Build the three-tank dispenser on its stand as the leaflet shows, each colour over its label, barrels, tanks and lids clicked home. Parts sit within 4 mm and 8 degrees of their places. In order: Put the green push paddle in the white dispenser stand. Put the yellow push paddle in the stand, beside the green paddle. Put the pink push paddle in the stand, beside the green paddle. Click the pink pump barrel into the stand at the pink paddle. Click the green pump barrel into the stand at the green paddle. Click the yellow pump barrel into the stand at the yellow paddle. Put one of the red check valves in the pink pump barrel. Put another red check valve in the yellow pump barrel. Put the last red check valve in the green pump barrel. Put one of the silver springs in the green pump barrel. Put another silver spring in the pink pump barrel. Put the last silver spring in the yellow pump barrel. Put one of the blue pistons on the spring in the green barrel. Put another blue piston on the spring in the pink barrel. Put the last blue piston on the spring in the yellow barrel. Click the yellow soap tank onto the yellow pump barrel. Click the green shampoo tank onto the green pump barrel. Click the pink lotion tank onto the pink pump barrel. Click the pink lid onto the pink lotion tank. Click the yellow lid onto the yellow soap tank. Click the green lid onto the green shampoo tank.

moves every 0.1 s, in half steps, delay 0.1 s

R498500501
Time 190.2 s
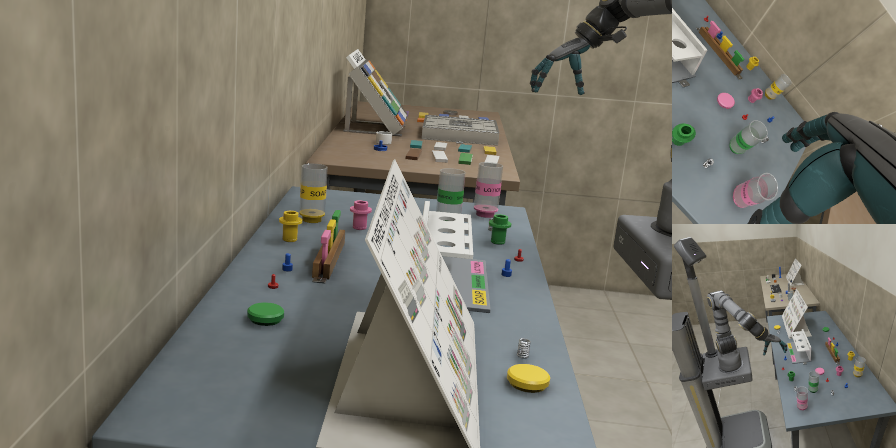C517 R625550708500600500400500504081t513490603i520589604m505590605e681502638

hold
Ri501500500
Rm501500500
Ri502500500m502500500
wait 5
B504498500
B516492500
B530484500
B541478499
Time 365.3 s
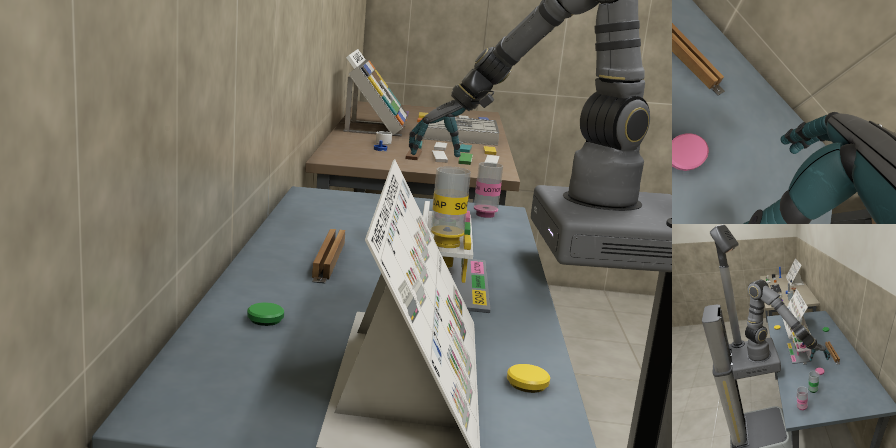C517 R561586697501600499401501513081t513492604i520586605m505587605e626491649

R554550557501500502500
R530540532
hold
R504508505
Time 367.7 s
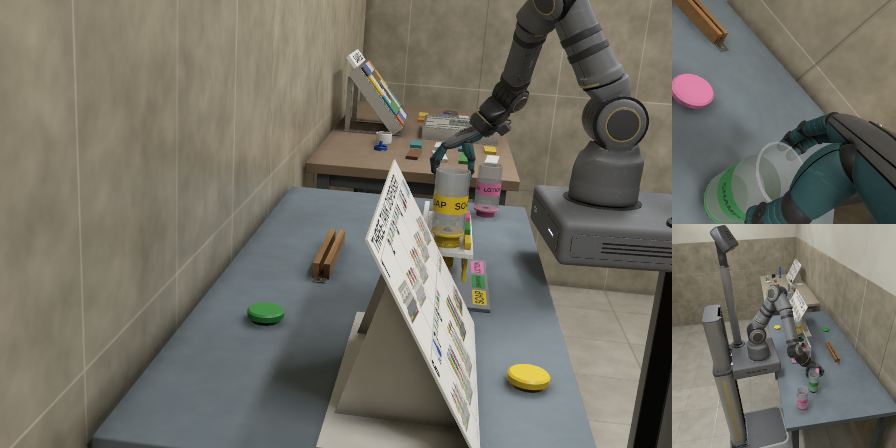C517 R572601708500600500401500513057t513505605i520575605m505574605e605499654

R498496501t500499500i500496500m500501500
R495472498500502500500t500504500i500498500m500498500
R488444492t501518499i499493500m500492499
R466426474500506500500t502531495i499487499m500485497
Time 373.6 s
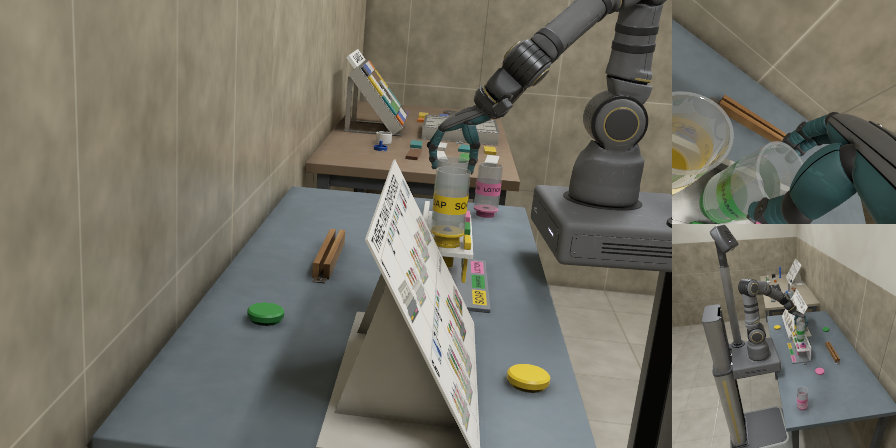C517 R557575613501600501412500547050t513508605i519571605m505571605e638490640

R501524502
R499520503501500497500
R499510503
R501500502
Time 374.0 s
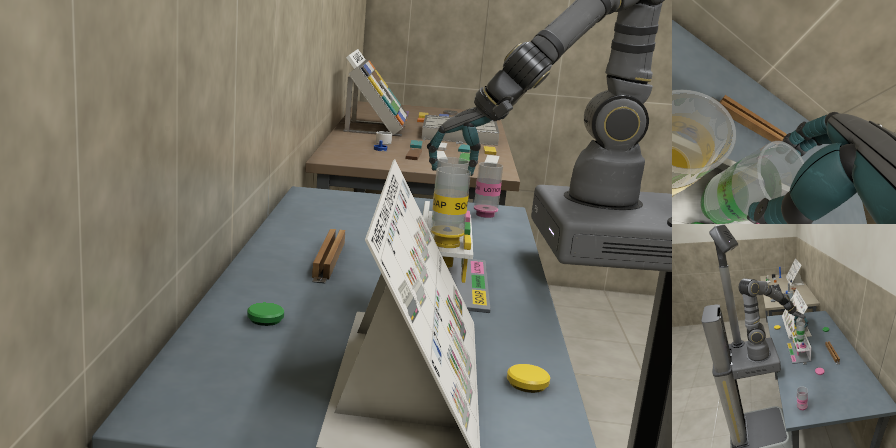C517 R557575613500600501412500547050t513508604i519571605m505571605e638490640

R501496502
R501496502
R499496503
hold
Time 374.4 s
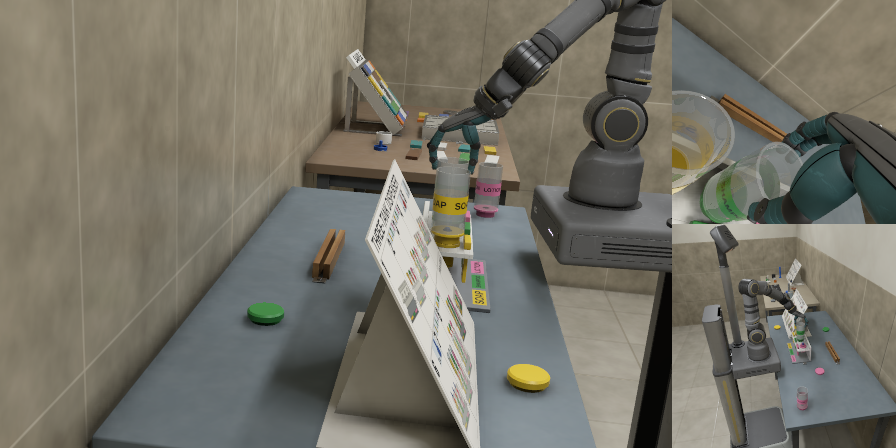C517 R557575613501600502412500547050t513508605i519571605m505571605e638490640

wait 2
Rt501517498i500491500m500491499
R501500502t500501500i500500501m500499500
Rt500499500i500501500m500501500
Rt500499500i499501500m500501500
Rt500498500i499502500m500502500
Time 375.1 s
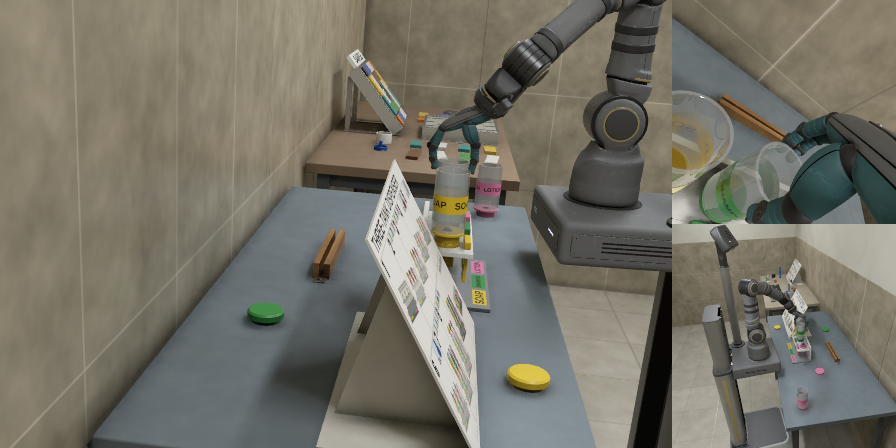C517 R557575613501600502412500547055t513506605i519573606m505573605e639490640

R499496503t500498500i500502500m500502500
R499472507500504500500t500491500i500509500m500508500
R499446518500508500500t500488500i501513499m500513500
R503438551500516500500t500489499m500512500
R507446589500520500500m500506499
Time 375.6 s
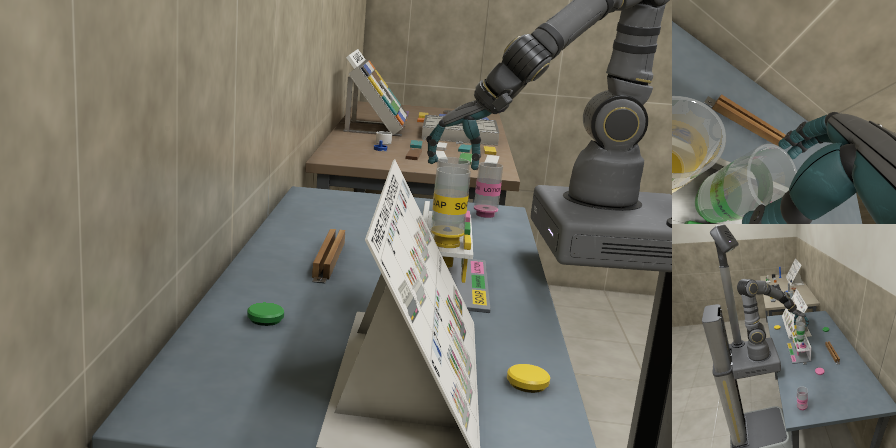C517 R557571614501600502412500548072t513498605i519583606m505581606e641490640

R511472620500526500500i500499500m500501500
R512494637500530500500t499499500i500499500
R512514642500534500500
R513522644500536500500
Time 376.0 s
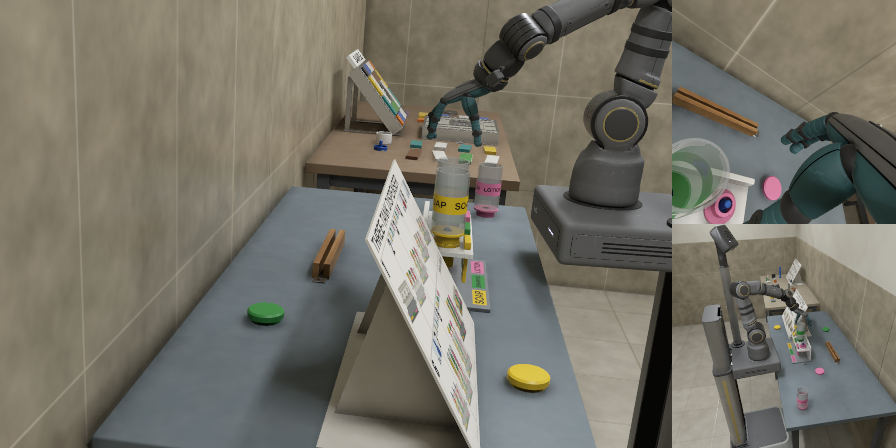C517 R559565630501600501420500559081t513492604i520586605m505587605e651491640

R513526644500538500500
R513526644500540500500
R513526644501542502500
R515528645503542501500
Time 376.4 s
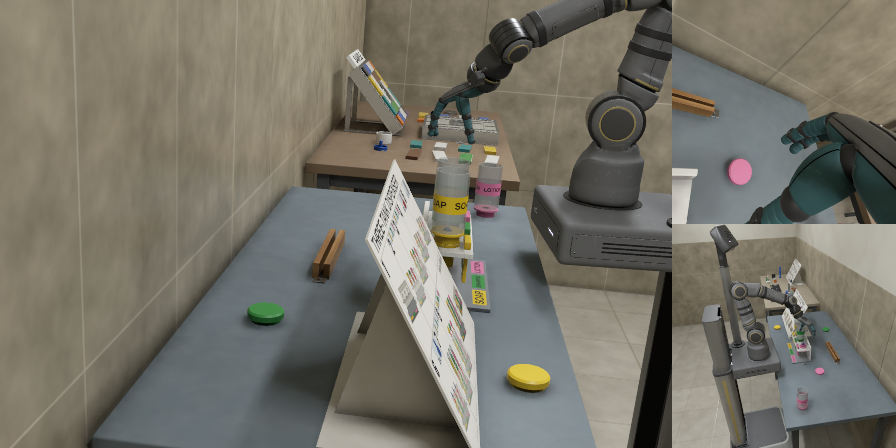C517 R561569654501600500434501575081t512492604i520586605m505586606e652492639

R515526645503542501500
R517526644502542499500
R521526642500544500500
R525528642501544502500
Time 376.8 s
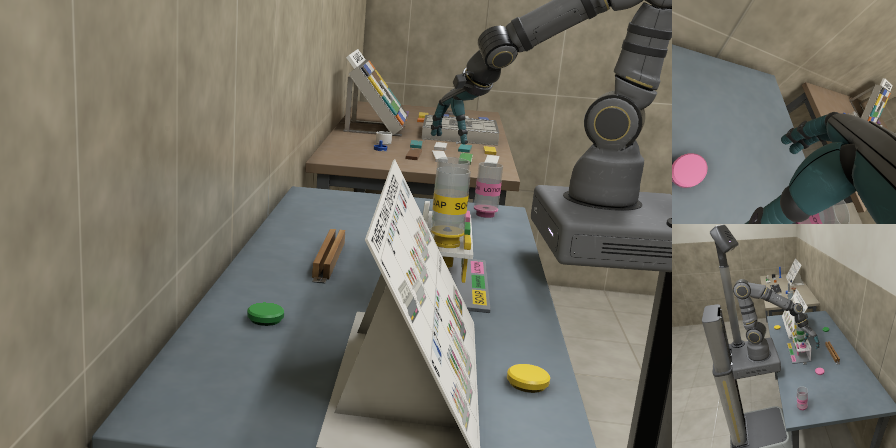C517 R564573678501600500454500589081t512492604i520587605m505586606e646491639

R535528640503542501500
R543528639503542501500
R555528631503540501500
R568526625501538502500
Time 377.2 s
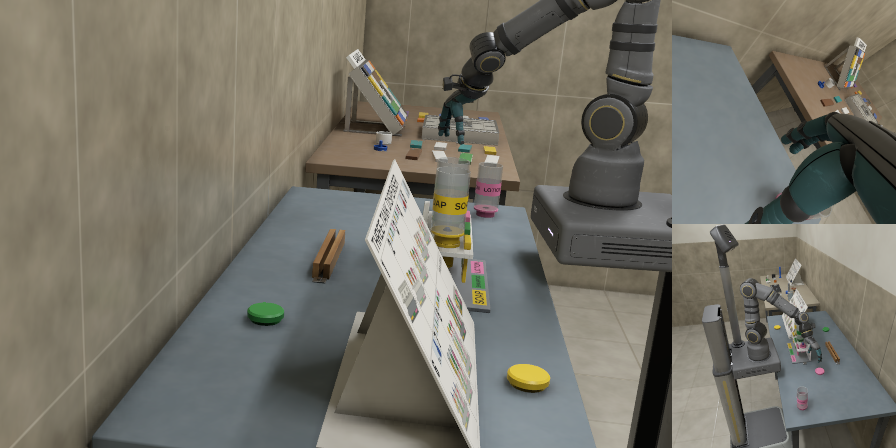C517 R569577701501600500476501597081t512492604i520587605m505586606e637490645

R584526613500536500500
R598526600502534499500
R605536591502532499500
R603546581502530499500
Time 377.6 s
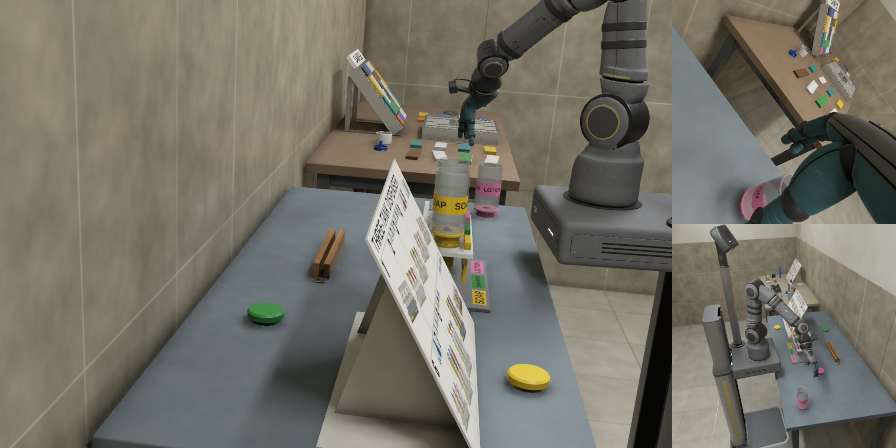C517 R582582720500600499498501600081t512492604i520587605m505586606e632490650

R580558560500524500500
R552562538500516500500
R525548517
R510526507
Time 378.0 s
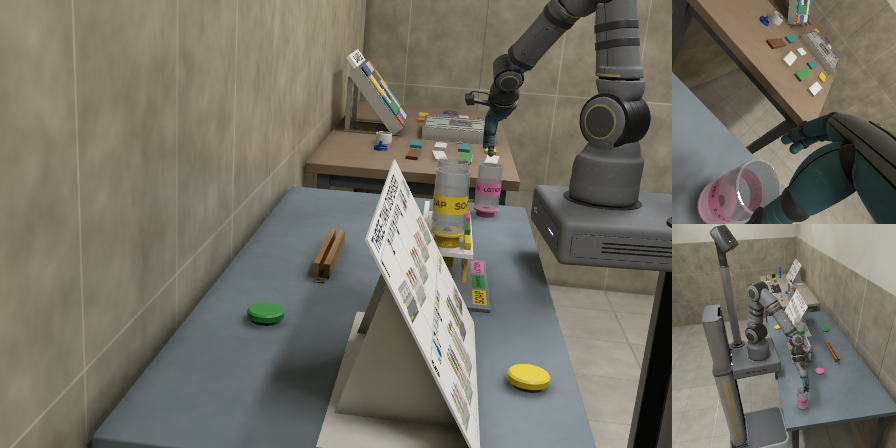C517 R596590731500600499512501599081t512492604i520587605m505586606e628491657

hold
hold
hold
hold
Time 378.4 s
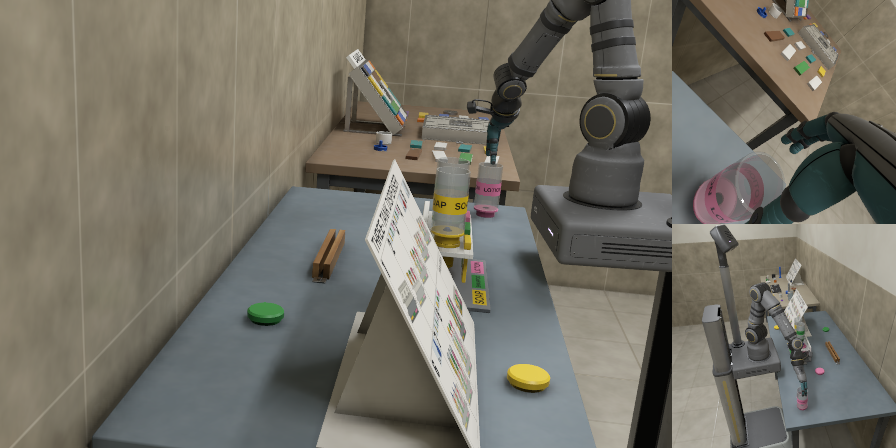C517 R598594732500600500513500599081t512492604i520587605m505586606e627492659

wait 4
R499520498t500505501i500493501m500496500
R497538499
R497546499t500506500i500494500m500496499
R498538501i500497500m500496500
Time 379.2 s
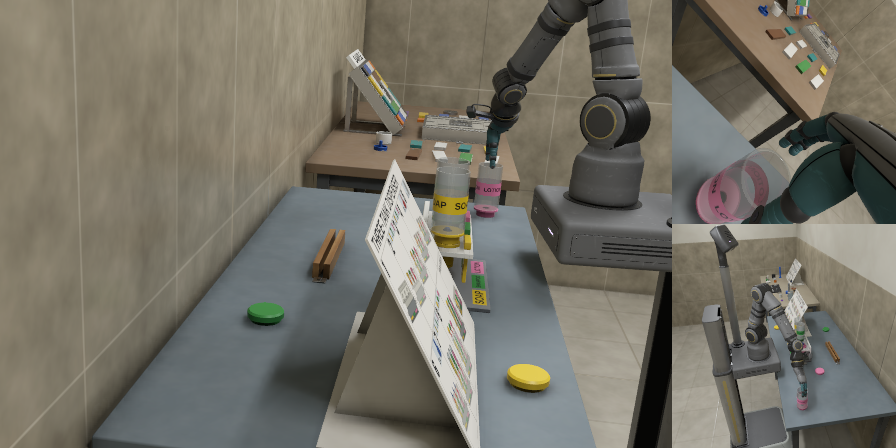C517 R598597732500600500513500599073t513496605i520580606m505583606e625492660

R500524500t500503500i500497500m500495500
Rt500504500i500496500m500495500
Rt500505500m501495500
Ri500497500m501495500
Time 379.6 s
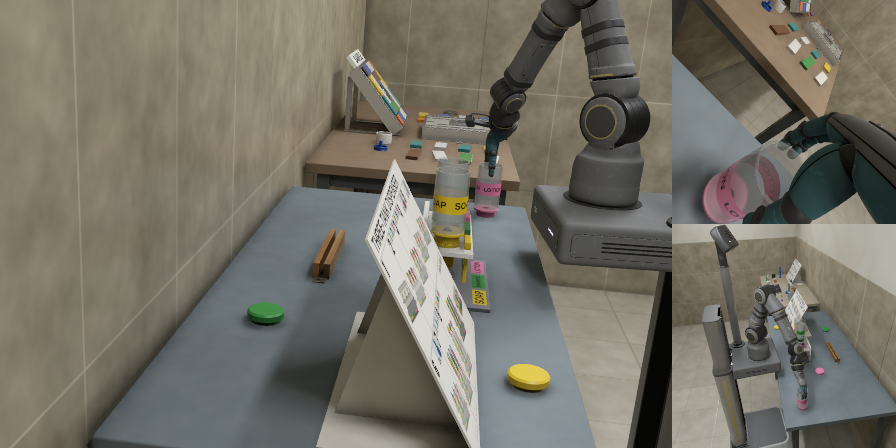C517 R598601732500600500513500599064t513501605i520576606m505577605e622494663

Rt500504500i500496500m500495500
Rt500504500i500496500m500495500
Rt500504500i500496500m500495500
Rt500499500i500496500m500495500
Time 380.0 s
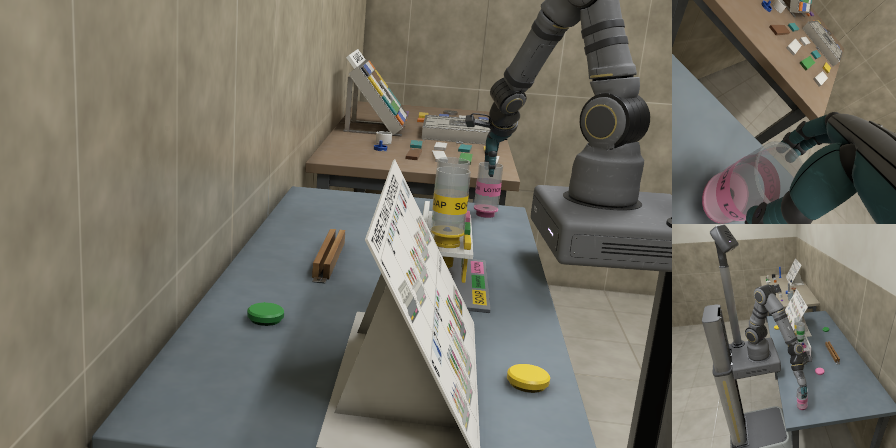C517 R598601732500600500513500599054t513505605i520572606m505572605e622494663

Rt500506500i500498500m500497500
R497494499t501520498i500492499m500492498
R492472493t502533494i499487499m500488497
R485446481500498500500t502534493i499485498m499485496
R467434451500496500500t503535492i498482498m499482496
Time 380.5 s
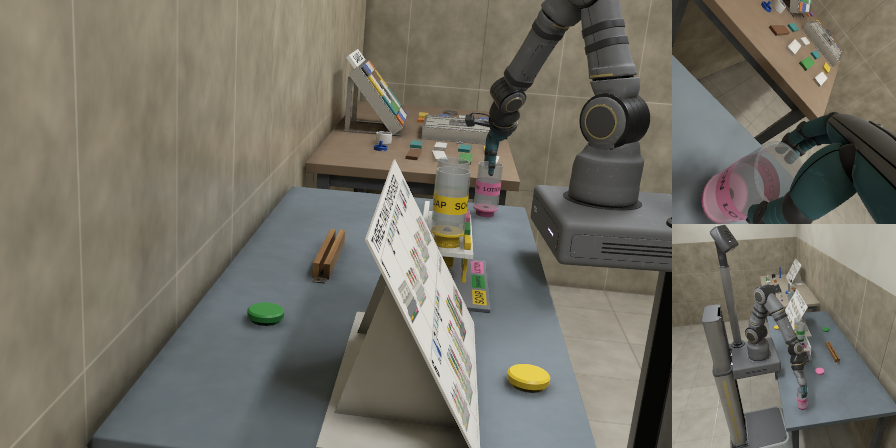C517 R597600732500600500513500599051t513507604i520571605m506570605e623493662

R446436419500492500500t503534492
R429446396500490500500
R422452386500488500500
R420456382500488500500
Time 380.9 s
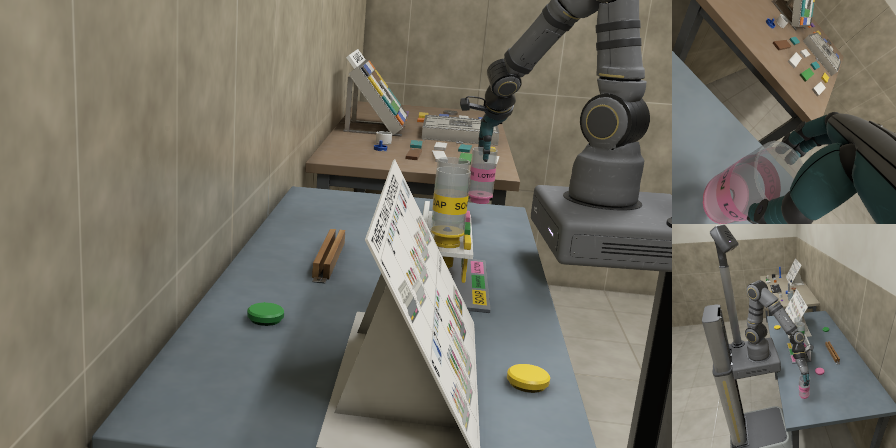C517 R590590721500600500510500599050t513508605i520570605m505570605e630490652

R423458379499486498500
R427458377499486498500
R431456373497486499500
R437456371498486501500
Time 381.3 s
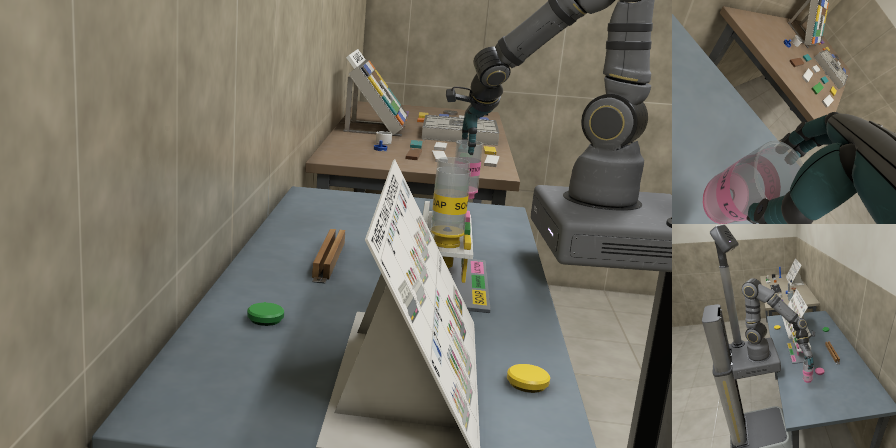C517 R577583701500600501503499600050t513508605i520571606m505570605e636490646

R444456367498484501500
R452456366500484500500
R458456363500484500500
R466456362497486499500
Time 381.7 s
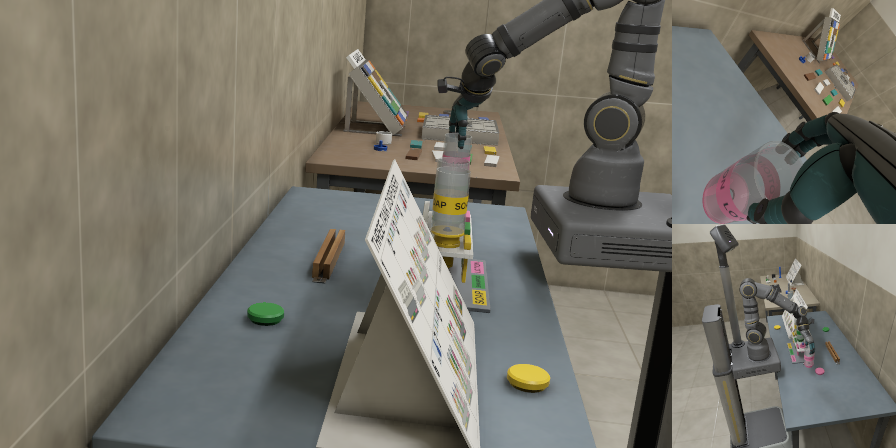C517 R568575680500600501494499600050t513508605i520571606m505570605e640490642

R469456360497486499500
R473456358497488499500
R478460359498488501500
R480468364498490501500
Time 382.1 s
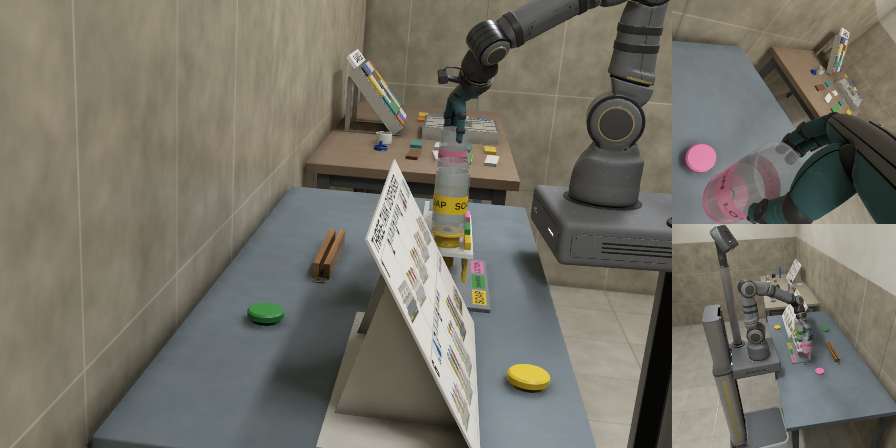C517 R563568657500600501486499599050t513508605i520571606m505570605e640490641

R481484377500490500500
R485512410499492498500t501534492
R490538443
R495538474
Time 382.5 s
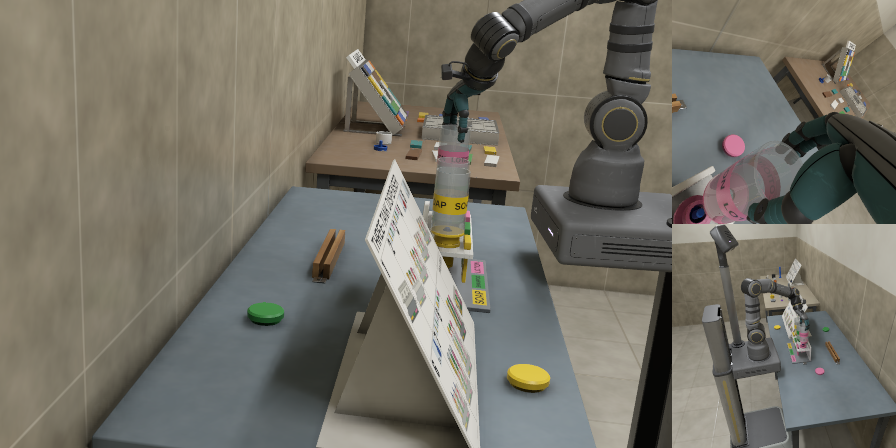C517 R560565636500600501480499598050t513508605i520571606m505570605e634490641

R498524490
hold
hold
R499500503
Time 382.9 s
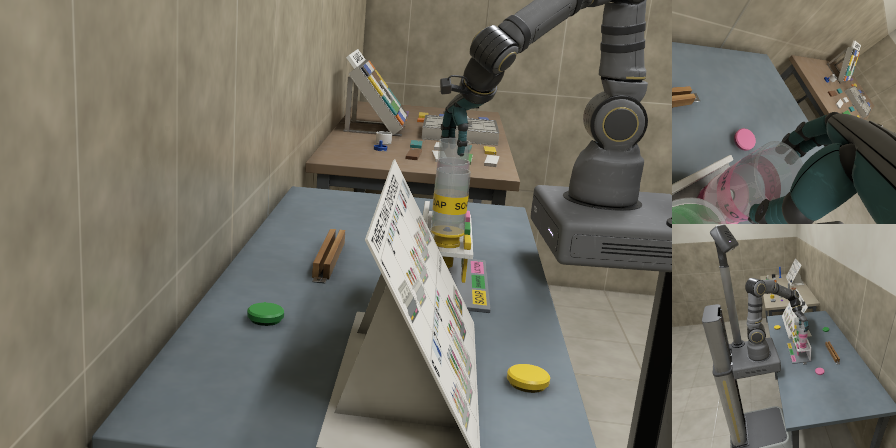C517 R560570632500600500479500598050t512508605i520570606m505570605e630490642

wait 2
R499500503
R499504503498500501500
R500508504496500500500
R500512504
R499512503
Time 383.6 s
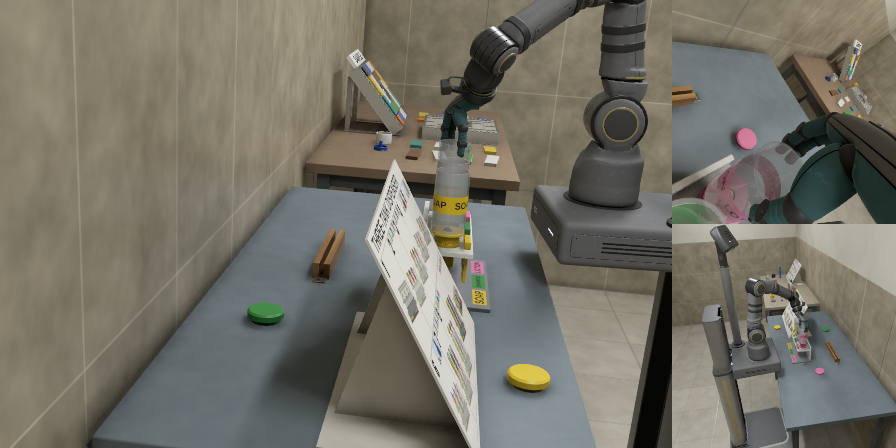C517 R560571632500600499479501598050t512508605i520570606m505570605e630490642

R499510503
R498498501
hold
hold
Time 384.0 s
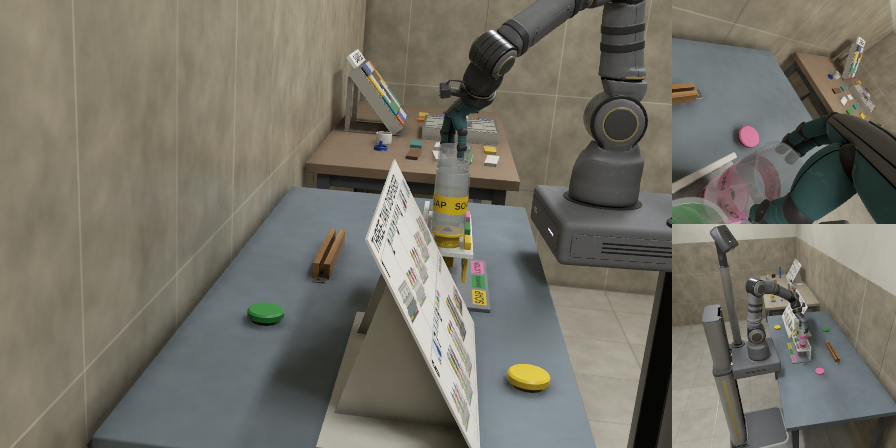C517 R560572633500600498479502598050t511508605i520570606m505570605e629490642

hold
R499500503
hold
Rt504534492i499482497
R499496503
R498494501
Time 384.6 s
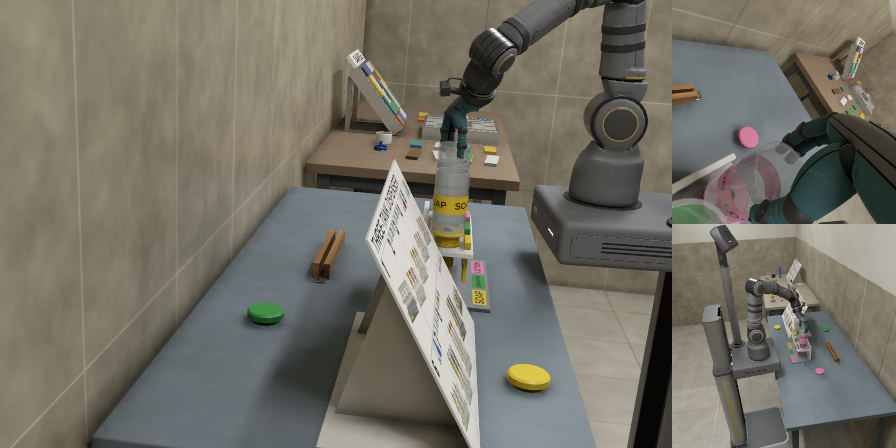C517 R560571633500600498479502598050t512508605i520570605m505570605e630490642

R498492501
R498492501
hold
R499496503
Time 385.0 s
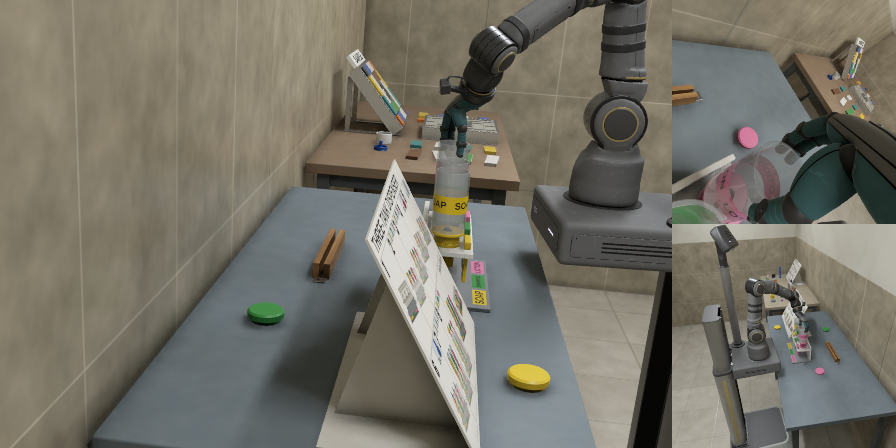C517 R559571633500600498479502598050t513508605i520570605m505570605e630490642

hold
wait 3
R501500502
R503502503
R503506501
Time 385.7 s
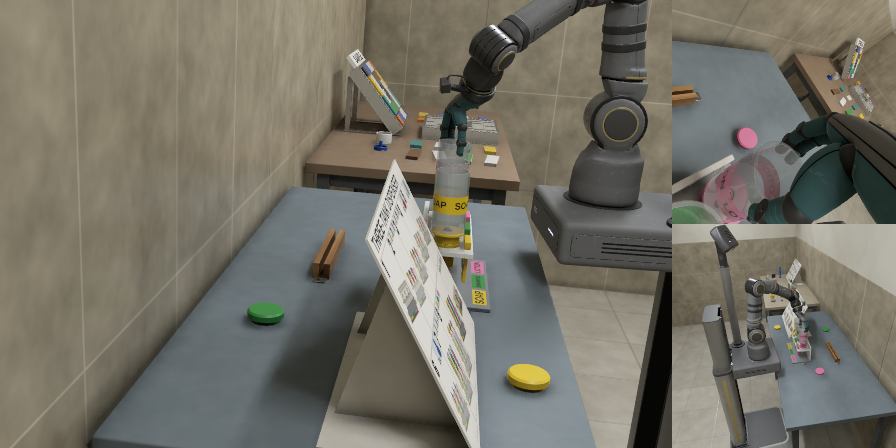C517 R560570633500600498479502598050t513508605i520570605m505570605e630490642

R501510502
R499512503
R499510503
hold
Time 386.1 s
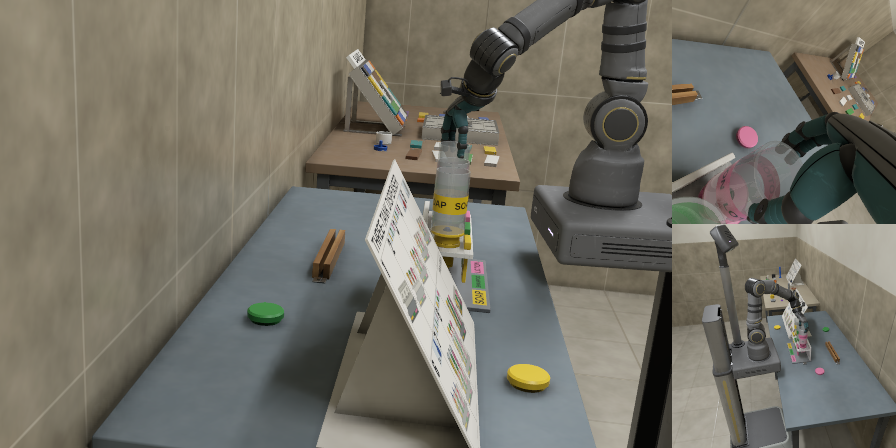C517 R560572633500600498479502598050t513508605i520570605m505570605e630490642

hold
hold
R498510501
R498518501
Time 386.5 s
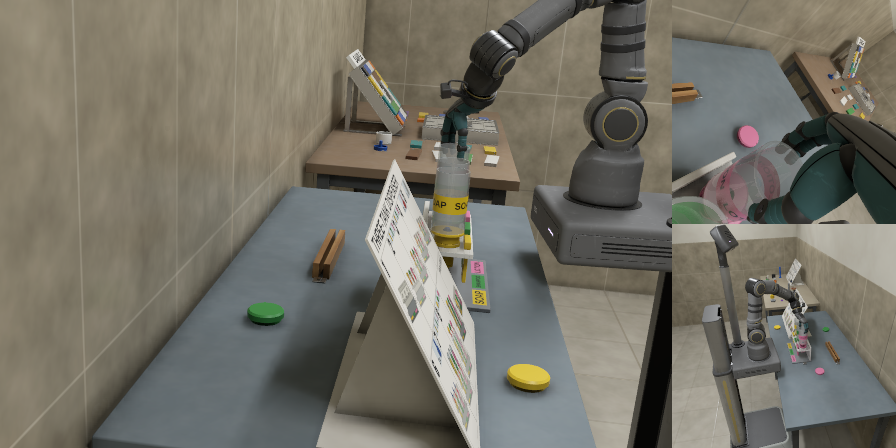C517 R560572633500600498479502598050t513508605i520570605m505570605e630490642

R500524500
R500522500
R501520502
R499524503
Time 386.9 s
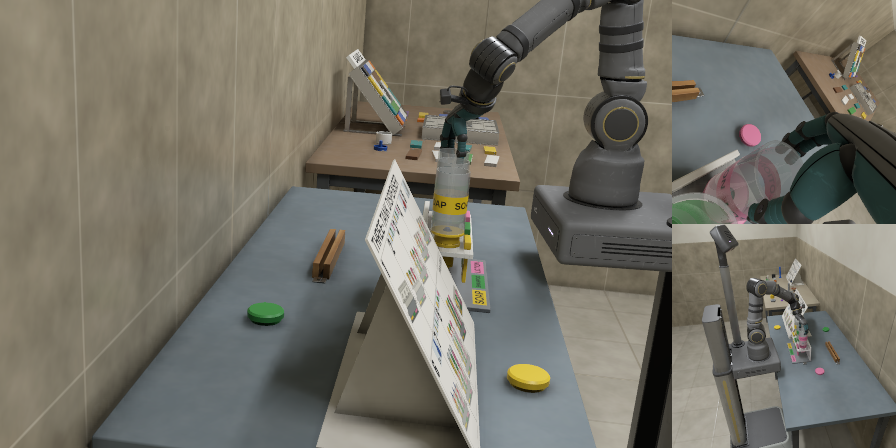C517 R560575633500600499479501598050t513507605i520570605m505570605e628490642

R499524503
R498520501
R500510500
R500500500
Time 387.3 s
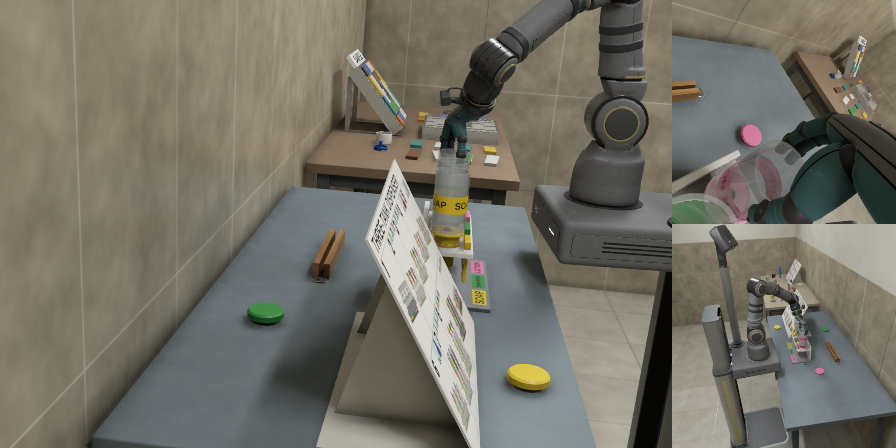C517 R560576633499600499479501598050t513507604i520570605m505569605e628490642

R500496500
R500496500
R500496500
hold
hold
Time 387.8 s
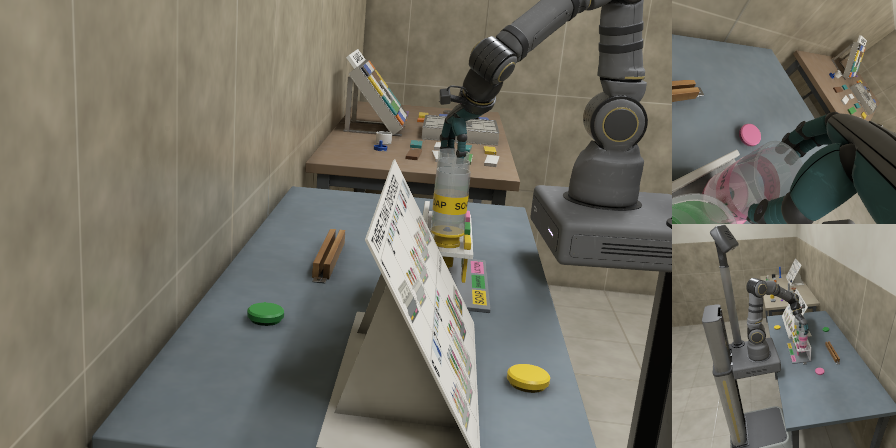C517 R560575633500600498479502598050t513507605i520570605m505570605e628490642

R500498500t502527495i499487498m500487497
R500500500t500509500i500496500m500495500
Rt500499500i500501500m500501500
Rt500499500i500501500m500501500
Rt500498500i500501500m500501500
R499496503t500498500i500502500m500502500
R499470503t500494500i500505500m500505500
R493444503t500491500i500511500m500511500
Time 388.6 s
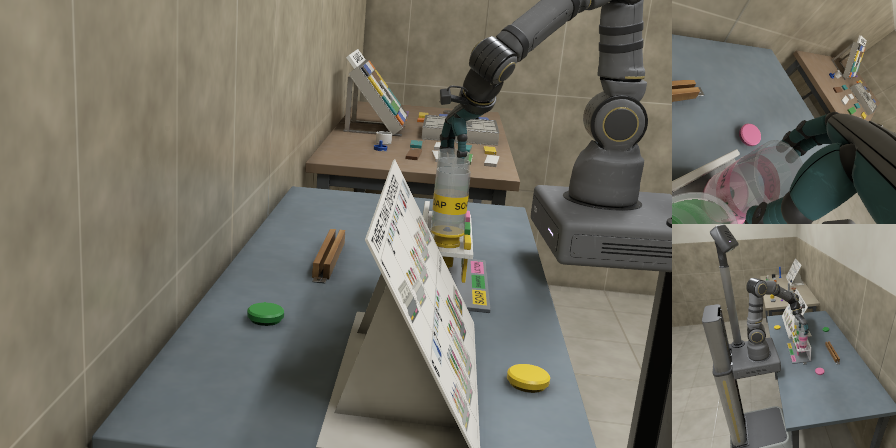C517 R560575633500600498479502598056t513504605i520573605m505573606e628490642

R474436505500504500500t500489500i500513500m500513500
R448454511500508500500i500507500m500508500
R417494520500516500500
R400534530500524500500
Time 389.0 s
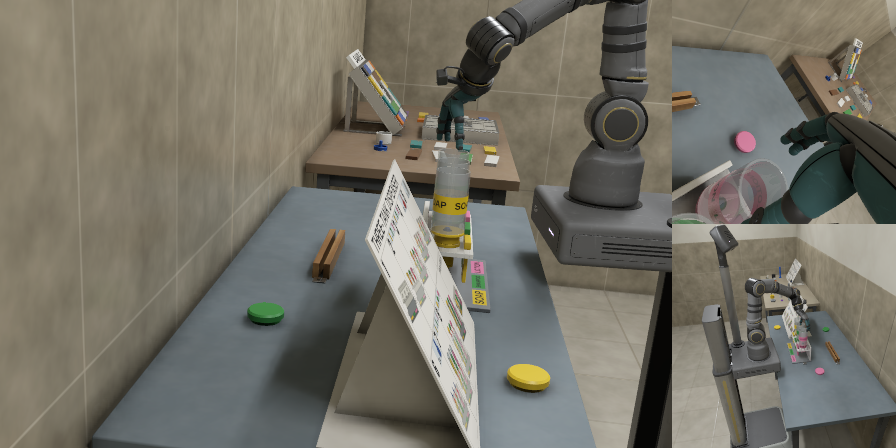C517 R557566633500600498481502598080t513493604i520586605m505585606e629490642

R406568549500530500500
R428590568503534501500t500501500
R460600586503538501500
R487604596501540502500
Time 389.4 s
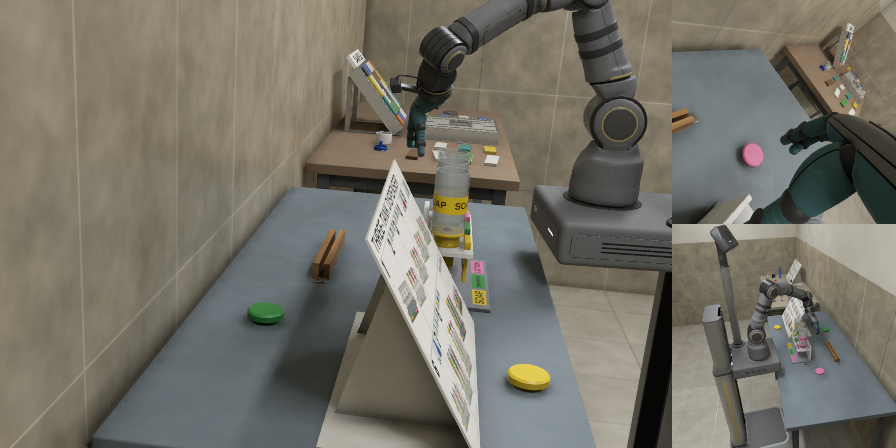C517 R542574640501600498496502600080t513492604i520585605m505585606e610495645

R506604600501542502500
R520602603501542502500
R527598604503540501500e459530536
R531598602502538499500
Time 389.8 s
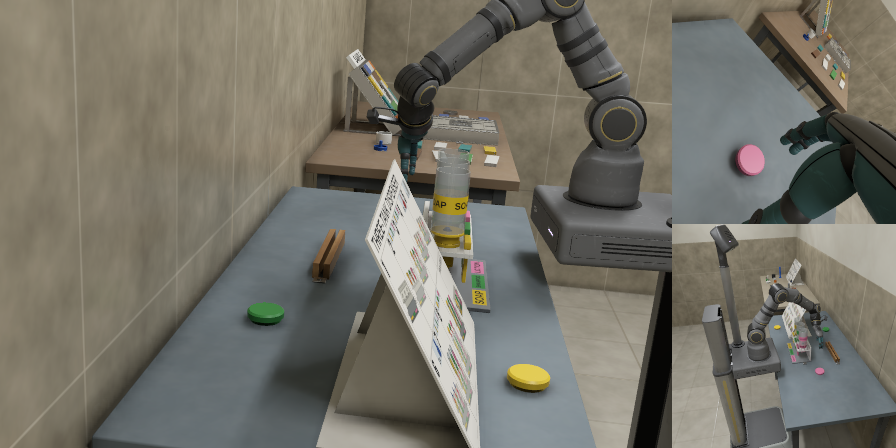C517 R541592656500600499520501598079t513493604i520585605m505585606e600501649

R529602597500536500500
R526606587500532500500
R520602563501524502500
R513590538501516502500
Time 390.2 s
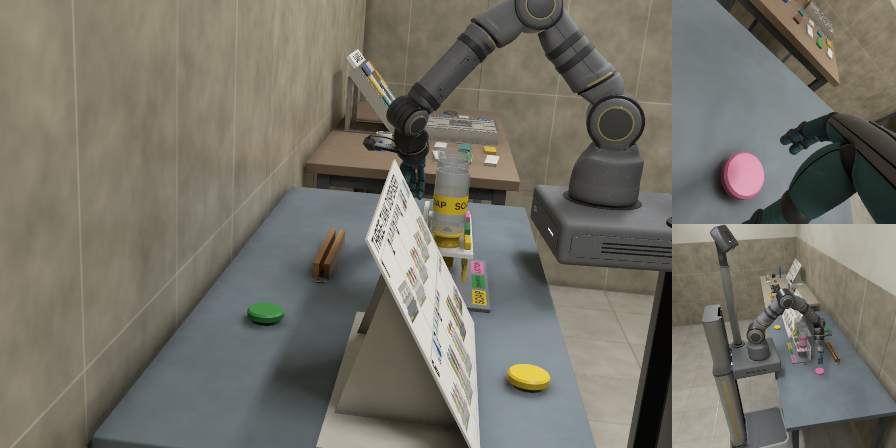C517 R545609672500600500540500592079t513493604i520585605m505585606e593507655

R506560517
R501530506500504500500
hold
hold
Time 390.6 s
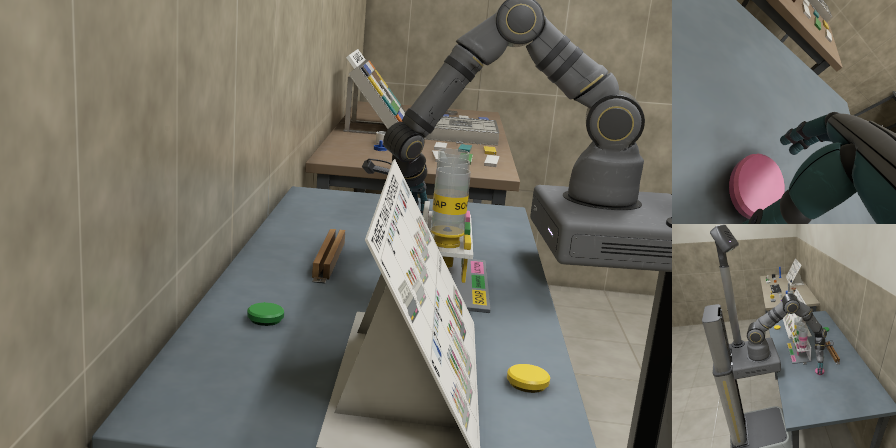C517 R547620677500600500547500588079t513493604i520585605m505585606e587513657

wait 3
R502498499
hold
hold
R500500500
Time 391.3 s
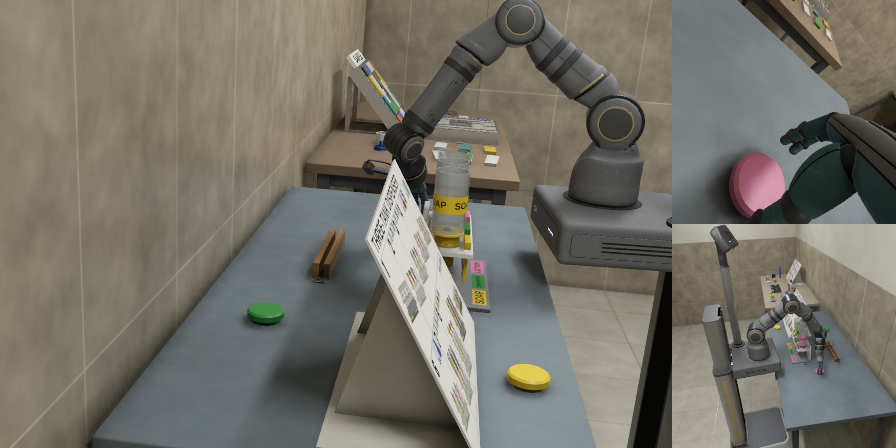C517 R547620677500600500547500588079t513493604i520585605m505585606e587513657

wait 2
R500512500t500507501i500495500m501496500
R500524500
R500530500i500496500m500496500
R500526500t500504500i500496500m500496500
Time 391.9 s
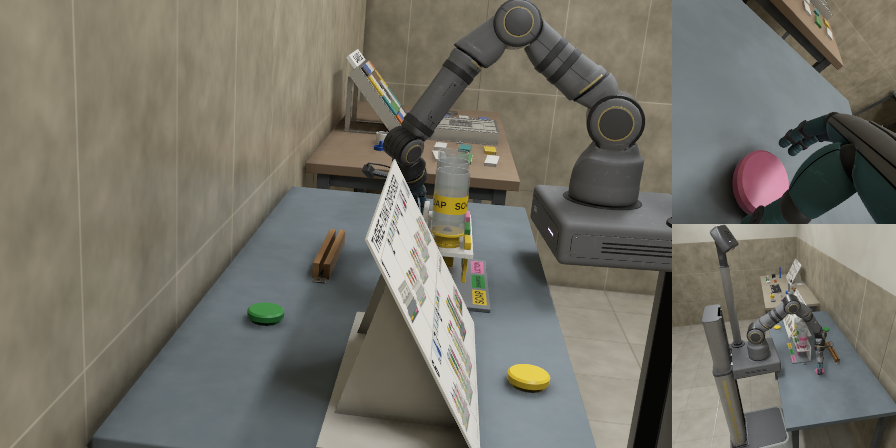C517 R547623677500600500547500588070t513499605i520580606m506582606e586514657

R501516502i500496500m500496500
Rt500503500i500496500m500496500
Rt500503500i500496500m500496500
Rt500503500i500496500m500495500
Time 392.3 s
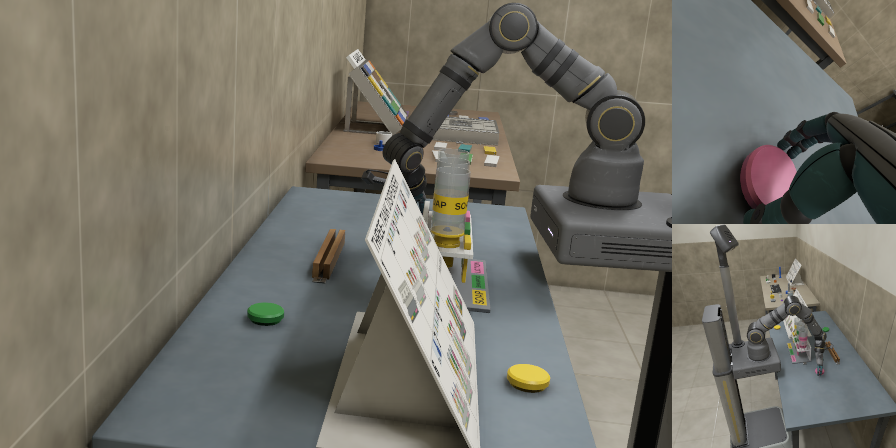C517 R547626677500600500547500588062t513502605i520576605m505577606e585517657

Rt500503500i500496500m500495500
Rt500503500i500496500m500495500
Rt500500499i500496500m500495500
R498494501t500498500i499500500m500500499
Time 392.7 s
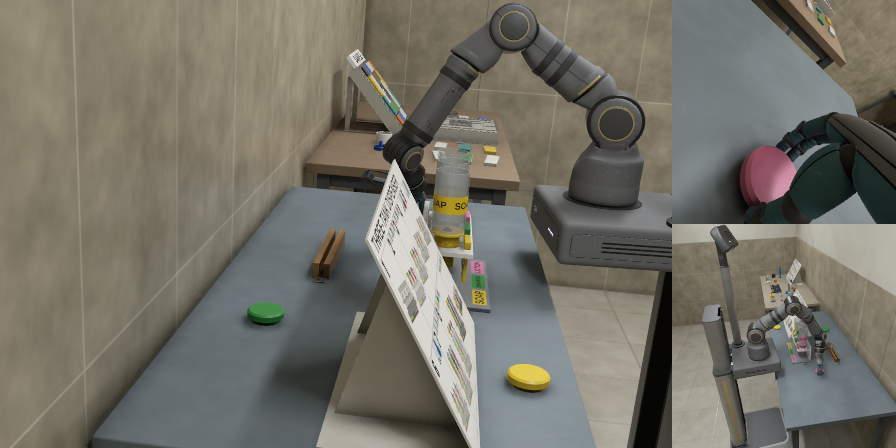C517 R547626677500600500547500588055t513504605i520572605m505572606e585517657

R498470501t500510500i499496500m500496499e516484506
R498438501t501522498i499492499m500492498e530466504
R500404500t501529496i499487498m500487497e548446500
R502382499i499486498e558436493
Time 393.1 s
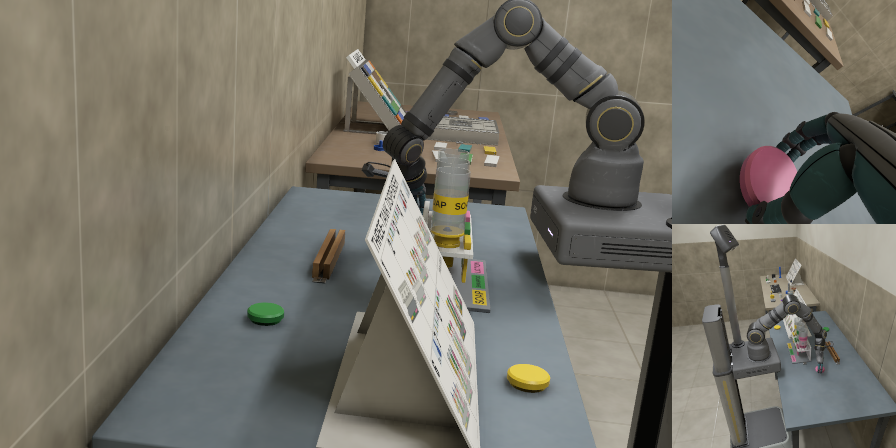C517 R547620677500600500547500588053t513506605i520571605m505571605e587514658

R500368500t502528495i499483498m500484497e566436490
R502364499500498500500e569440486
R504366489500492500500e574444479
R508370474500482500500e578448473
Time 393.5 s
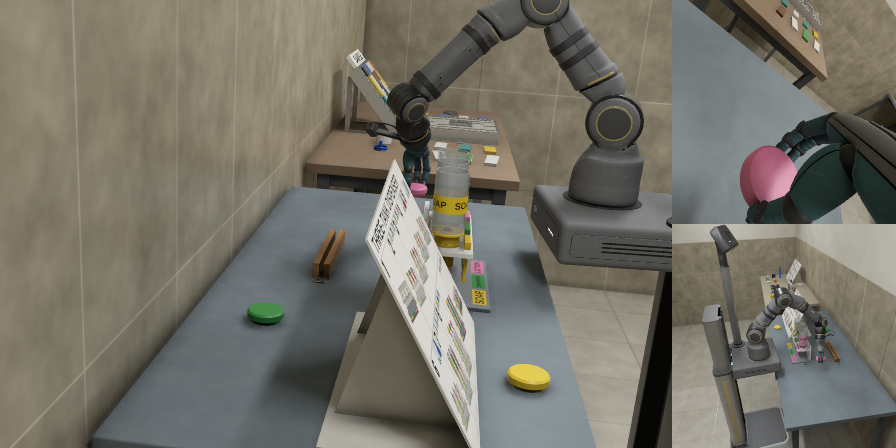C517 R547598677499600500546500589052t513506605i521570605m505570605e597504656

R515384445502470499500
R524398421501462497500
R527412404501458497500
R530420396499456498500
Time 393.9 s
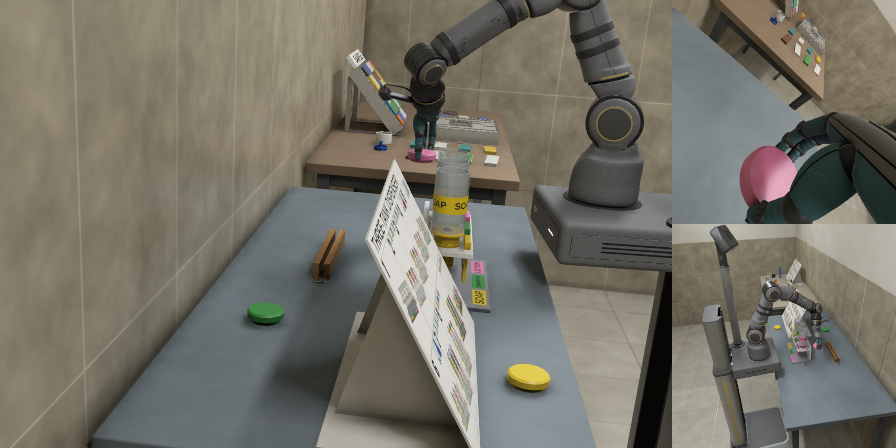C517 R550579667499600500531500595052t513506605i521570605m505570605e611495651

R530424396500454500500
R530426396499454498500
R530426396499454498500
R528430397499456498500
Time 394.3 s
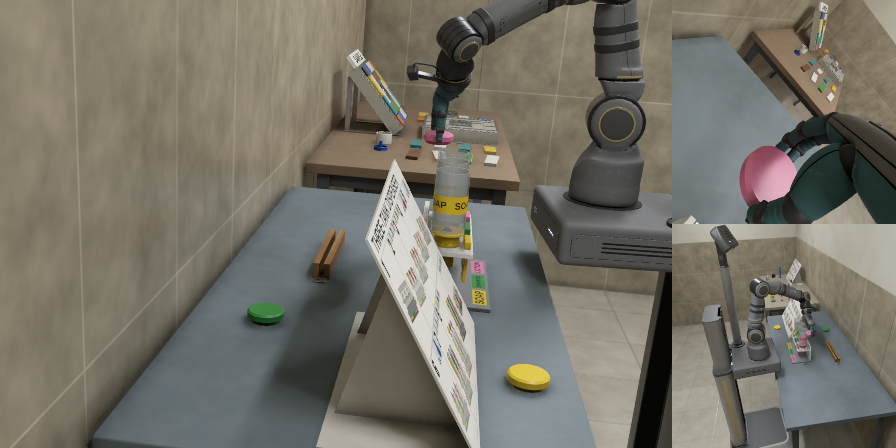C517 R555566650499600500505500600052t513506605i521570605m505570605e625491645

R526456407499464498500
R521488425500472500500
R513526450500480500500
R506550475500484500500
